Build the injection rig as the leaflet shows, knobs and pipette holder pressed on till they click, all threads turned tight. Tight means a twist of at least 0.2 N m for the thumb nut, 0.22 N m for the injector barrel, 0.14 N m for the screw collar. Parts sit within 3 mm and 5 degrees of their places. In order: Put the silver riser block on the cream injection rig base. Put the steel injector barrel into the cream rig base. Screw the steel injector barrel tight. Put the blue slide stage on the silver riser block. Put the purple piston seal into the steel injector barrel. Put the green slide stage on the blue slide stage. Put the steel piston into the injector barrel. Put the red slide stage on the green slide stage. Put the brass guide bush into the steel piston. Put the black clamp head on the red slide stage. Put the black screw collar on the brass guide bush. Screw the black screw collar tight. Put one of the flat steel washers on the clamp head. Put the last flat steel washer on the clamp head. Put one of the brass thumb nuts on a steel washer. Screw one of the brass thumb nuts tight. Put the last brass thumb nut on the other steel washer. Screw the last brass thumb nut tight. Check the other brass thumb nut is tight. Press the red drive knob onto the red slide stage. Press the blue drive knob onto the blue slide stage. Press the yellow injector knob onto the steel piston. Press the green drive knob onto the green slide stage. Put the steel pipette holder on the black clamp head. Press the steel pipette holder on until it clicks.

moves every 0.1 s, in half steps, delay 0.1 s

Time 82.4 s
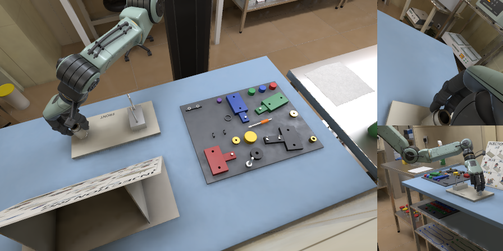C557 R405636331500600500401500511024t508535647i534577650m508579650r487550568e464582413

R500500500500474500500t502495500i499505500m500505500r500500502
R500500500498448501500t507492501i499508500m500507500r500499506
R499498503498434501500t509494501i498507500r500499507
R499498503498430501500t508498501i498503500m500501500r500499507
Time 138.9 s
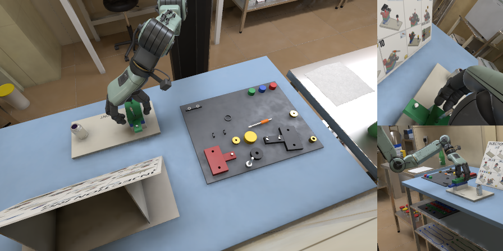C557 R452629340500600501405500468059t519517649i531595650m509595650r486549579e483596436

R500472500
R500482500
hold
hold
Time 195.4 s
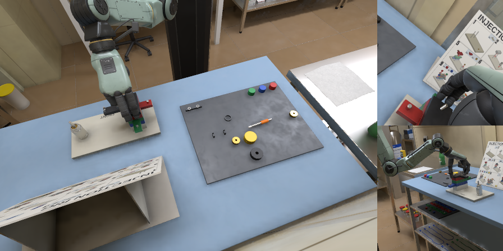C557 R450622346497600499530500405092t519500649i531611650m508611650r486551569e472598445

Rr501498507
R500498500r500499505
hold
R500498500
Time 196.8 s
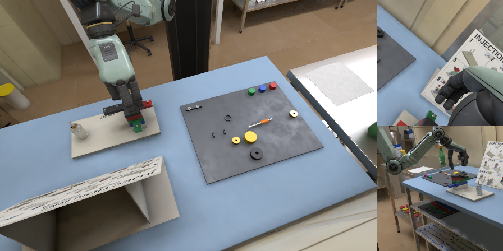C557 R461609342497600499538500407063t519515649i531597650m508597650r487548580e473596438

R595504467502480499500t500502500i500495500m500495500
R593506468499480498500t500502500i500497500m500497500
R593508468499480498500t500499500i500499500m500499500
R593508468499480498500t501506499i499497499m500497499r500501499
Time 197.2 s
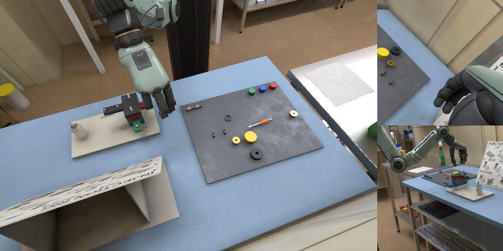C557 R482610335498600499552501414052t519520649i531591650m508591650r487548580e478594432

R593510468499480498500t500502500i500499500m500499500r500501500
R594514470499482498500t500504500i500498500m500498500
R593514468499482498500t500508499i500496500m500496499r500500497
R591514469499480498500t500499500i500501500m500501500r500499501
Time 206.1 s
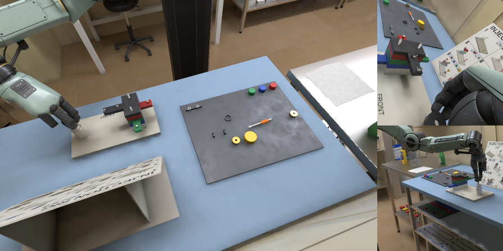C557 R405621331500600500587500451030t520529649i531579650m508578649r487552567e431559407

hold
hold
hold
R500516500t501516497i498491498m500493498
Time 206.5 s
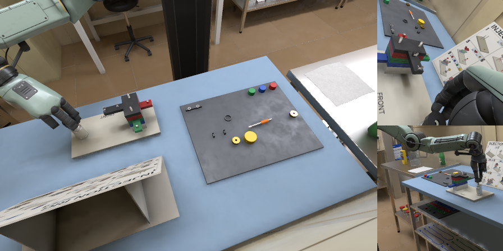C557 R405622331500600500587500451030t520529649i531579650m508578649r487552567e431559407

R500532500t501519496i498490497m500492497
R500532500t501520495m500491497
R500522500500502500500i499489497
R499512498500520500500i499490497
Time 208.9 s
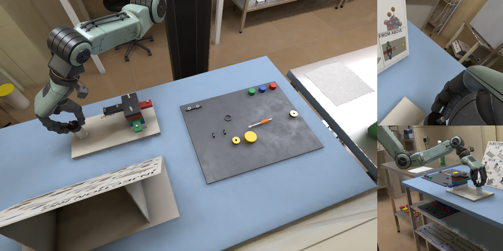C557 R404629331500600499404500473029t519530649i531578650m509578650r487552567e464587422

R503502497503574501500
R501502497501572502500
R501502497500568500500
R501502497502568499500
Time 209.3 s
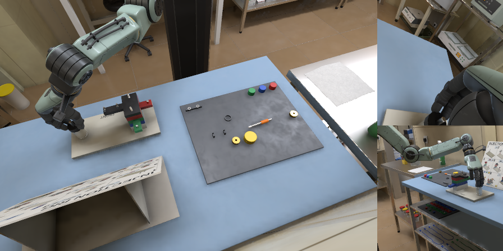C557 R404629331500600499404500528029t519530649i531578650m509578650r487552567e463578409

R501502497502560499500
R503502497502546499500
R501502497502536499500
R501502497502532499500
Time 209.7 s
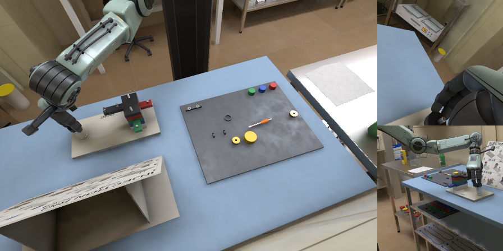C557 R404629331500600499421500562029t519530649i531578650m509578650r487552567e459566397

R500502496502532499500
R500502496502534499500
R501500497502528499500
R501500497500516500500
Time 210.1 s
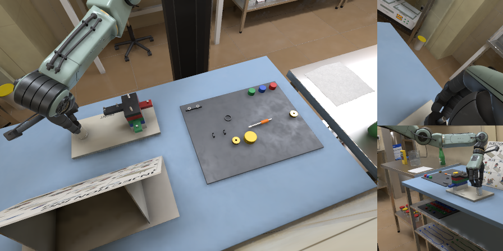C557 R404629331499600500438500579029t519530649i531578650m509578650r487552567e455554389

hold
hold
R501502497501498497500t504516497m499491497
R499502498501496497500t502507499i499495499m499496499
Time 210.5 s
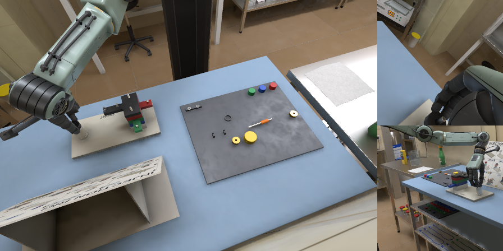C557 R404629331500600500440500580029t520530649i531579650m509578650r487552567e455552388

R499502498500496500500t499500500i499500500m501500500
R501502497500496500500t500499500i500501500m501501500
R501500497500494500500
R501502497500490500500t500499500i500501500m500501500
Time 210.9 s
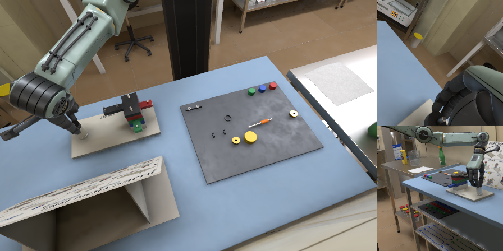C557 R404629331500600500437500578033t519528649i531581650m509580650r487552567e455555389

R501502497500476500500t500498500i500501500m500502500
R501500497500464500500t500495500i500506500m500506500r500499502
R502500499500458500500t500497500i500506500m499506500r500498506
R502500499500458500500t501499500r500497508
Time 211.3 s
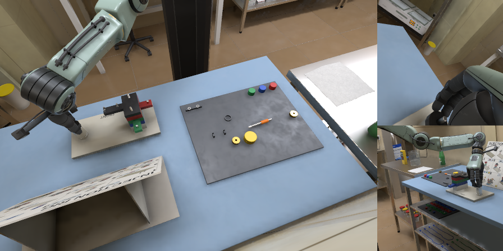C557 R404629331500600500421500561042t519525649i531586650m509586650r487551570e459566397

R501502502500458500500i500501500m499501500r500498508
R501502502500450500500r500499506
R501500502501438502500t500501500r500500504
R501500502501432502500
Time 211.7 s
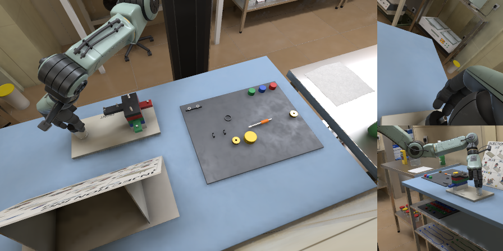C557 R404629331500600500403500525042t520526649i531587650m508587650r487548578e463578408

R501500502500430500500
R501502502497430499500
R501502502497430499500
R500500500498432501500
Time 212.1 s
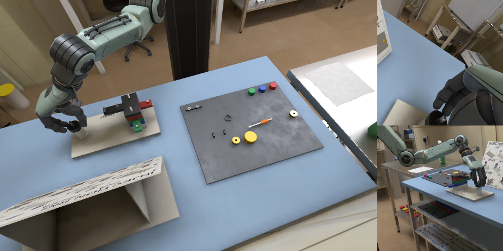C557 R405629331500600501404500471042t520526649i531587650m508587650r487549579e465588422

R498500501498434501500
R498502501499436498500
R500502500499436498500
R500500500497436499500
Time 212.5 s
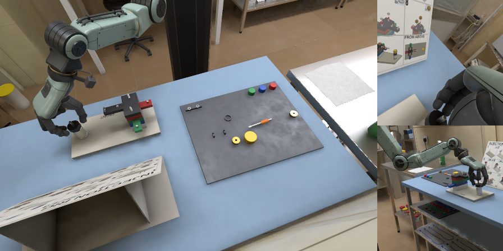C557 R405629331499600501431500428042t520526649i531587650m508587650r487549579e462591430

R498502501499438498500
R498500501499438498500
R499500498498436496500
R497502499498436496500
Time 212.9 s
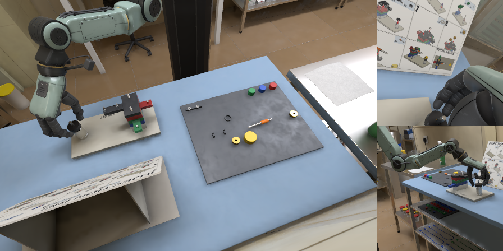C557 R405629331499600500473500404042t520526649i531587650m508587650r487549579e457590431

R497500499499436498500
R498500501501434497500
R500498500501432497500
R499498498501430497500
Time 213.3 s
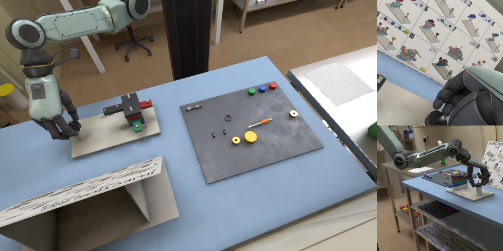C557 R404629331499600500524500403042t520526649i531587650m508587650r487549579e447583425

R497500499501434497500
R498498501501440497500
R500498500501444497500
R500498500501448497500
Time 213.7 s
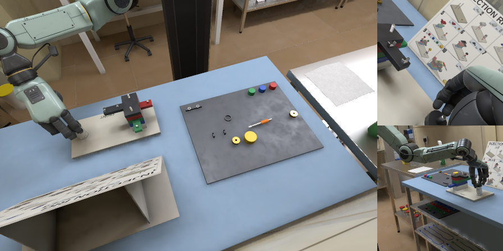C557 R404629331499600500567500425042t520526649i531587650m508587650r487549579e436571415

R500498500499466498500
R500498500500488500500
hold
hold
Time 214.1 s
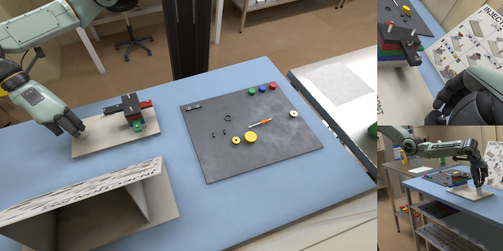C557 R404629331500600500577500437042t520526649i531587650m508587650r487549579e433566411

hold
hold
Rt500503500i500496500m500497500
Rt500505500i500494500m500494500
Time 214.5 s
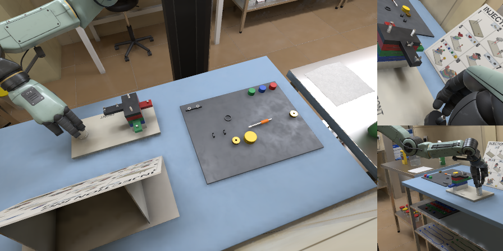C557 R404629331500600500577500436040t520527649i531586650m508586650r487549579e433566411

Rt500505500i500494500
Rt500505500i500494500m500494500
Rt500499500i500498500m500494500
Rt500502499i499497499m500499499
Rt501510498i499494498m500497498r500500499
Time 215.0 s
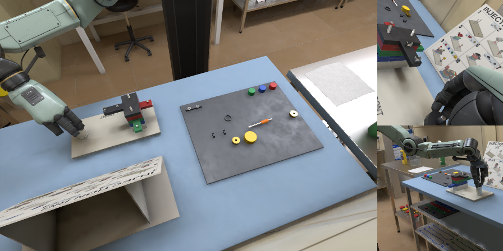C557 R404629331500600500577500436032t520530649i531581650m508580650r487549579e433566411

Rt501517496i499491498m500495497r500500496
R500500500500508500500t501517496i499491498m500493498
R500500500500530500500m500493498r500500496
R500500500500548500500t502517496i498490498m500492498r500500497
R500500500500552500500t502518495i498489497m500492497r500500497
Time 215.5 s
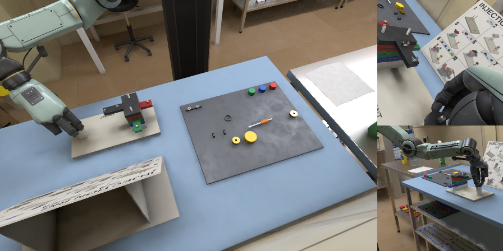C557 R404629331500600500566500425029t519532648i531580650m508580650r487549575e437573416

R500500500500558500500r500501497
R501502502498568501500r500501497
R503502501498570501500
R503500501500568500500r500501497
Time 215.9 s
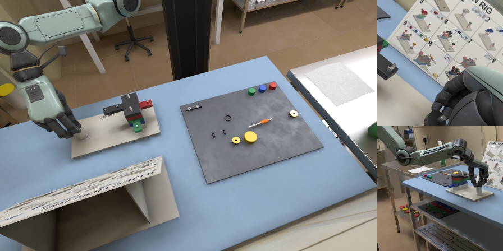C557 R404629331500600500524500403028t519532648i531580650m508579650r487550571e448584426

R502502499500568500500
R502502499501566502500
R503500501501564502500t504518495r500501499
R502502499501562502500
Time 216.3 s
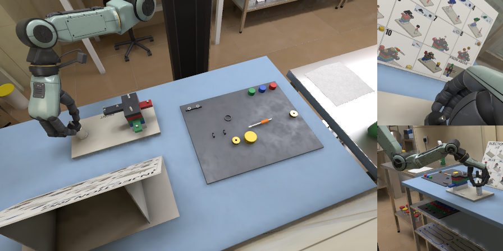C557 R404629331500600500473500404028t518532648i531580650m508579650r487551568e457590431

R502502499501562502500
R502500499501562502500
R504502498501562502500
R504502498501562502500
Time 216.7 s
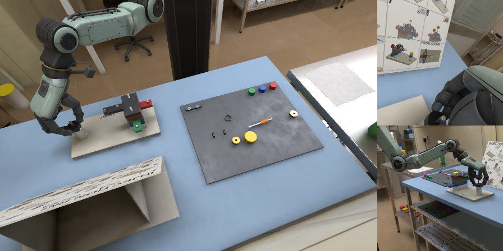C557 R404629331500600500431500428028t519532648i531580650m508579650r487551568e463591430

R504502498500564500500
R504502498502568499500
R503502497503570501500
R503502497503572501500
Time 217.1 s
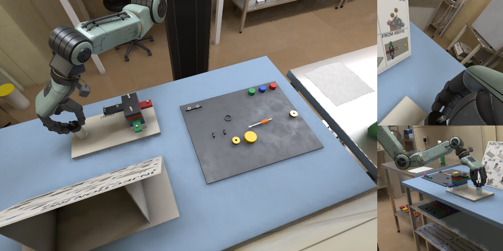C557 R404629331500600499404500471028t519532648i531580650m508579650r487551568e465587421

R503502497502572499500
R503502497504572498500
R503500497504568500500
R503500497503564501500
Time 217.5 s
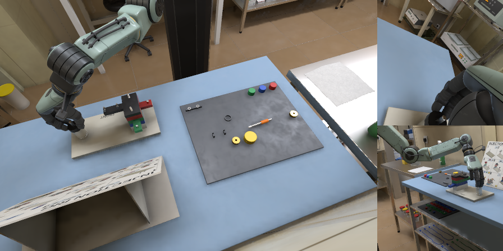C557 R405629331500600499403500526028t519532648i531580650m508579650r487551568e463577407

R501500497502556499500
R501500497502544499500
R501500497502534499500
R501500497501530497500
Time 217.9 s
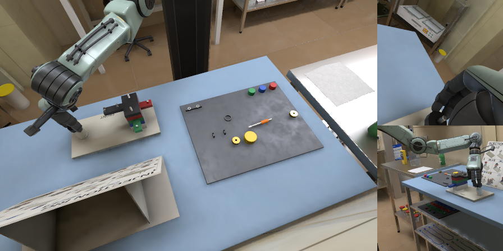C557 R405629331499600499421500561028t519532648i531580650m508580650r487551568e459565396

R501500497501530497500
R501500497502530499500
R501500497502526499500
R501500497501514497500
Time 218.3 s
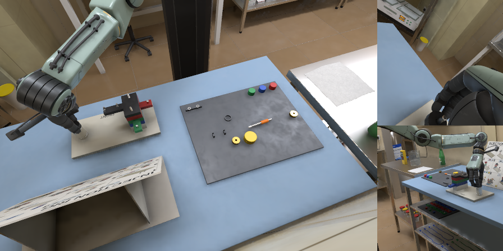C557 R404629331499600500437500578028t519532648i531580650m508580650r487551568e455553388

Rt505517496
hold
hold
Rt502510498i499493498m500495498
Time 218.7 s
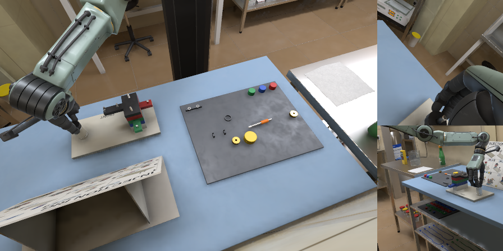C557 R405629331500600500440500580028t520532648i531580650m508580650r487551568e455552388

R501500497502496499500t500502500i500499500m500499500
R501500497502494499500t499500500i500501500m500501500
R501500497500494500500t500499500
R502502499500494500500m500501500
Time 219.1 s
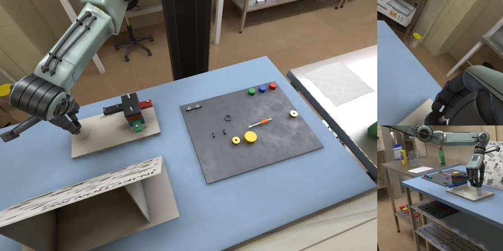C557 R405629331500600500438500579031t519531648i531582651m508581650r487551568e456554389

R500500500500490500500t500499500i499500500
R500502500501478497500t500496500i500503500m500504500
R502502499501466497500t500495500i500504500m500504500
R502500499500460500500t500497499m500504499
